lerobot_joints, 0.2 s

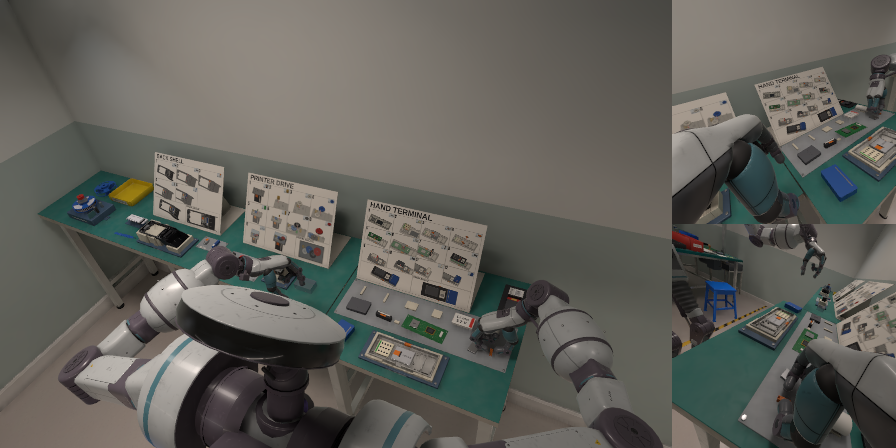R joints 82 47 -70 78 110 -78 -70, 686 -241 14, -21 0 -98, -9 100 2, 5, tips 24 40 133, 26 76 135, 9 54 93. L joints 6 64 17 124 81 -54 13, 556 364 176, 3 -40 -92, -96 25 -14, 33, tips 21 -21 153, 22 -95 155, 9 -54 92. Torso joints 475. Base. Camera -170 -356 1259, 63 44 -64, 47 -87 -13
{"right_j1.pos": 81.6, "right_j2.pos": 46.5, "right_j3.pos": -70.1, "right_j4.pos": 77.8, "right_j5.pos": 110.3, "right_j6.pos": -78.0, "right_j7.pos": -69.7, "right_grip.pos": 4, "right_thumb_x.pos": 24.3, "right_thumb_y.pos": 39.9, "right_thumb_z.pos": 132.9, "right_index_x.pos": 26.4, "right_index_y.pos": 76.5, "right_index_z.pos": 135.3, "right_middle_x.pos": 8.6, "right_middle_y.pos": 54.2, "right_middle_z.pos": 93.2, "left_j1.pos": 6.2, "left_j2.pos": 63.6, "left_j3.pos": 17.3, "left_j4.pos": 124.2, "left_j5.pos": 80.9, "left_j6.pos": -54.4, "left_j7.pos": 12.7, "left_grip.pos": 28, "left_thumb_x.pos": 21.1, "left_thumb_y.pos": -21.1, "left_thumb_z.pos": 152.9, "left_index_x.pos": 21.7, "left_index_y.pos": -95.2, "left_index_z.pos": 154.8, "left_middle_x.pos": 8.6, "left_middle_y.pos": -54.3, "left_middle_z.pos": 92.5, "t1.pos": 474.7, "forward.pos": 0.0, "left.pos": 0.0, "turn_left.pos": 0.0}

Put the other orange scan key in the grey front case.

{"right_j1.pos": 81.1, "right_j2.pos": 46.3, "right_j3.pos": -70.1, "right_j4.pos": 77.3, "right_j5.pos": 110.1, "right_j6.pos": -77.8, "right_j7.pos": -70.2, "right_grip.pos": 4, "right_thumb_x.pos": 24.2, "right_thumb_y.pos": 40.1, "right_thumb_z.pos": 132.9, "right_index_x.pos": 26.2, "right_index_y.pos": 76.4, "right_index_z.pos": 135.2, "right_middle_x.pos": 8.5, "right_middle_y.pos": 54.3, "right_middle_z.pos": 93.7, "left_j1.pos": 6.2, "left_j2.pos": 63.6, "left_j3.pos": 17.3, "left_j4.pos": 124.2, "left_j5.pos": 80.9, "left_j6.pos": -54.4, "left_j7.pos": 12.7, "left_grip.pos": 28, "left_thumb_x.pos": 21.2, "left_thumb_y.pos": -21.4, "left_thumb_z.pos": 152.9, "left_index_x.pos": 20.9, "left_index_y.pos": -95.1, "left_index_z.pos": 154.8, "left_middle_x.pos": 8.6, "left_middle_y.pos": -54.4, "left_middle_z.pos": 92.6, "t1.pos": 474.8, "forward.pos": -0.1, "left.pos": 0.0, "turn_left.pos": 0.0}
